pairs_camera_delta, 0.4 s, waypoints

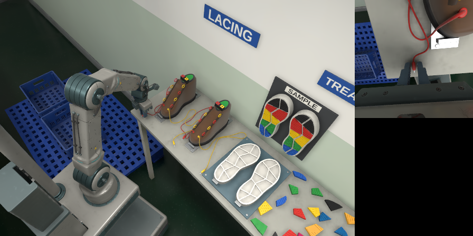R -171 -22 1302, 1 60 80, 66 60 -46, 15. Camera 1034, 0 -61 -79

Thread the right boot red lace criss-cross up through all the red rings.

position x=+11 y=-8 z=+6 rotation rx=-0.1 ry=+0.0 rz=+0.3
